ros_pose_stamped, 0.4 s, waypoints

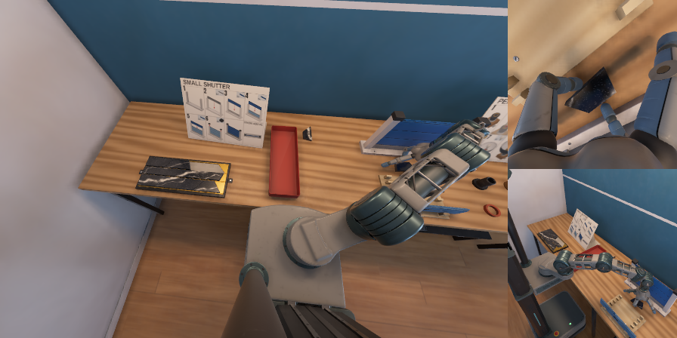R 478 -555 781, 0 0 -100, 99 14 0, 52, tips 0 -36 157, 123 0 139, 0 35 157, -123 0 138. Base. Head 6 63. Camera 3 169 1533, 45 4 -89, 10 -100 0
pose: {position: {x: 0.4781, y: -0.5548, z: 0.7811}, orientation: {x: -0.656, y: -0.755, z: -0.001, w: 0.000}}
gripper: {position: 0.0523}
thumb: {thumb_x: 0.0000, thumb_y: -0.0360, thumb_z: 0.1568}
index: {index_x: 0.1229, index_y: 0.0000, index_z: 0.1385}
middle: {middle_x: 0.0000, middle_y: 0.0353, middle_z: 0.1567}
ring: {ring_x: -0.1231, ring_y: 0.0000, ring_z: 0.1384}
base: {forward: 0.0000, left: 0.0000, turn_left: 0.000}
head: {pan: 0.098, tilt: 1.100}

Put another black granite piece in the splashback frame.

pose: {position: {x: 0.4781, y: -0.5548, z: 0.7795}, orientation: {x: -0.656, y: -0.754, z: 0.000, w: 0.000}}
gripper: {position: 0.0468}
thumb: {thumb_x: 0.0000, thumb_y: -0.0306, thumb_z: 0.1578}
index: {index_x: 0.1240, index_y: 0.0000, index_z: 0.1381}
middle: {middle_x: 0.0000, middle_y: 0.0325, middle_z: 0.1580}
ring: {ring_x: -0.1242, ring_y: 0.0000, ring_z: 0.1385}
base: {forward: -0.0001, left: 0.0000, turn_left: 0.000}
head: {pan: 0.095, tilt: 1.099}
